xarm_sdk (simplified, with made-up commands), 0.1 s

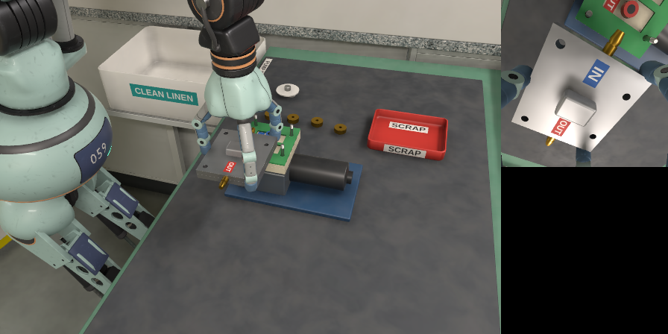R 437 -158 164, 1 0 -100, 99 -10 1, 115, tips 0 -62 148, 59 32 147, -59 32 147. Base. Camera 595 -674 603, -21 73 -66, 97 23 -6
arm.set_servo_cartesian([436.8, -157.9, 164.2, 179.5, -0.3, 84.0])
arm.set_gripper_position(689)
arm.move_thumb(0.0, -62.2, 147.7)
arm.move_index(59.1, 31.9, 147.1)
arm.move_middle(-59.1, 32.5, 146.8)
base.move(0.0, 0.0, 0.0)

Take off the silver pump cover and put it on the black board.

arm.set_servo_cartesian([427.5, -202.6, 154.2, 179.6, 0.1, 84.0])
arm.set_gripper_position(601)
arm.move_thumb(0.0, -47.6, 147.8)
arm.move_index(34.8, 20.4, 147.8)
arm.move_middle(-34.2, 21.3, 147.8)
base.move(-0.1, 0.0, 0.0)
